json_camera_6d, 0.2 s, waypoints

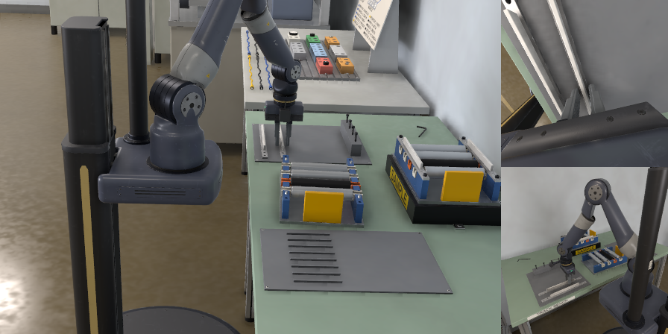R 95 -77 2031, -4 92 40, 100 2 3, 20. Base. Camera 756, 4 -92 -40
{"arm": {"position": [0.095, -0.077, 2.031], "rotation": [-0.020, -0.401, 0.916, 0.999, 0.024, 0.033], "gripper": 0.020}, "base": [0.000, 0.000, 0.000]}

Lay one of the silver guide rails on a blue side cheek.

{"arm": {"position": [0.095, -0.077, 2.030], "rotation": [-0.025, -0.401, 0.916, 0.999, 0.023, 0.037], "gripper": 0.020}, "base": [0.000, 0.000, 0.000]}
